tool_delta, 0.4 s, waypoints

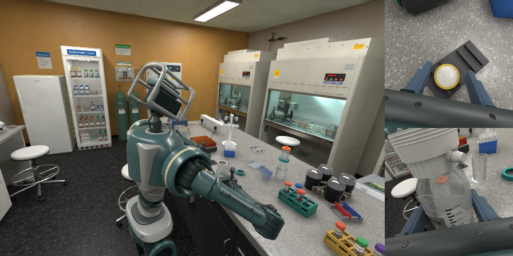R 202 618 962, -18 24 96, 98 1 18, 68. L 132 677 1282, 26 72 65, 92 1 -39, 60. Base. Camera 1616, 1 30 95, 100 -4 0

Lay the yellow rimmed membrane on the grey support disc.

R501500500500500500490 L495500505 B500500500
